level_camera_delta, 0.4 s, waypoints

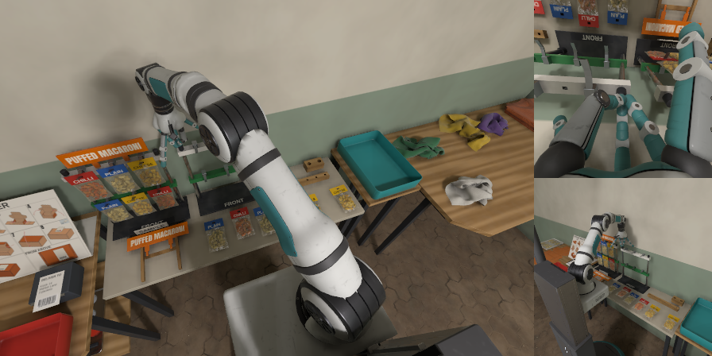R -323 609 631, -2 100 2, -86 -2 51, 0, tips 0 -4 143, 103 -34 137, 6 5 151, -7 7 148, -103 -34 137. Base. Camera 1008, 0 79 61, 100 0 0

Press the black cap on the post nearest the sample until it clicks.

R502520498498500499500t500503500i504499497m492493495r506495497l494498496 B500500500
